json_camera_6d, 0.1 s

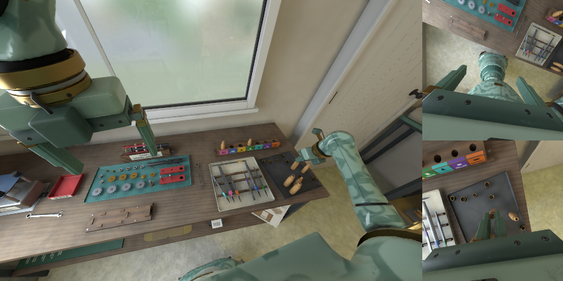R 424 92 671, -6 41 91, 99 -12 12, 10. L -162 28 239, 1 68 73, 95 -23 21, 110. Base. Camera 1349, 0 -69 -73
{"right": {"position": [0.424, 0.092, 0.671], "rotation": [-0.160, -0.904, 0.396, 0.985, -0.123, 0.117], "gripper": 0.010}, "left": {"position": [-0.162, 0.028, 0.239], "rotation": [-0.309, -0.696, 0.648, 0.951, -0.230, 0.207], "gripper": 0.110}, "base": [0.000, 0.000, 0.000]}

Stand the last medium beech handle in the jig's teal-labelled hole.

{"right": {"position": [0.387, 0.064, 0.681], "rotation": [-0.160, -0.905, 0.395, 0.985, -0.123, 0.117], "gripper": 0.000}, "left": {"position": [-0.163, 0.027, 0.239], "rotation": [-0.309, -0.695, 0.649, 0.951, -0.230, 0.207], "gripper": 0.110}, "base": [0.000, 0.000, 0.000]}
